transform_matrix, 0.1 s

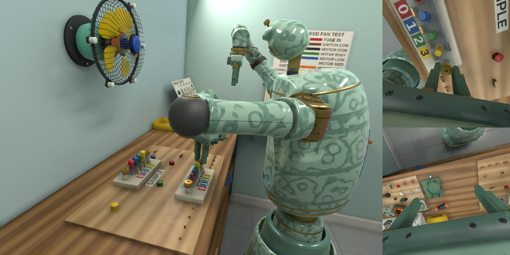R 333 -250 322, 0 0 -100, 0 100 0, 110. L 396 121 71, 1 0 -100, 84 -55 1, 24. Base. Camera 250 873 426, 23 -93 -30, -96 -26 6
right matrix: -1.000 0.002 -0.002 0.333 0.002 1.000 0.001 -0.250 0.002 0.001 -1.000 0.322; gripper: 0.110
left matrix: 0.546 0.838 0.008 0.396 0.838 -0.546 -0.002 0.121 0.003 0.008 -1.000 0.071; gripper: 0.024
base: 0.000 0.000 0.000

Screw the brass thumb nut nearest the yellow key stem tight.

right matrix: -1.000 0.002 -0.001 0.333 0.002 1.000 0.001 -0.250 0.001 0.001 -1.000 0.322
left matrix: 0.561 0.828 0.007 0.396 0.828 -0.561 -0.002 0.120 0.002 0.007 -1.000 0.071; gripper: 0.000
